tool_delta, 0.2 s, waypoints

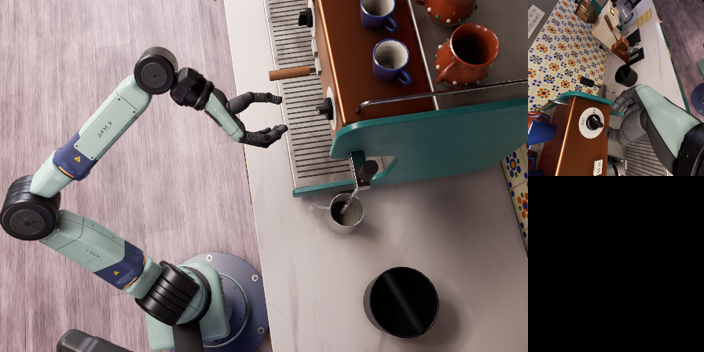R 10 880 374, 95 21 25, 15 41 -90, 38, tips 15 20 124, 21 74 125, 4 73 125, -13 74 121, -28 76 109. Camera 1296, -2 96 28, 100 2 0

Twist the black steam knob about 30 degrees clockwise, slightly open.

R498497466499493492502t500499500i500500500m500500500r500501500l500502500
